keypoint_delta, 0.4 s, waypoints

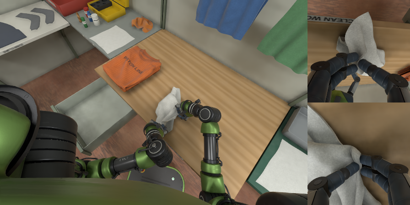R 155 736 349, -19 96 22, 64 29 -71, 0, tips 0 -8 141, 12 9 144, -12 10 144. L 32 674 244, 28 82 50, -74 -15 66, 0, tips 0 7 143, 12 -8 145, -12 -8 145. Base. Head 15 60. Camera 1557, 0 87 50, 100 0 0

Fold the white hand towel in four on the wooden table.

R507464505511501505504498510t500514493i500489495m500487495 L498472509502495505501497504t500484491i500514493m500514493 B500500500 E500500
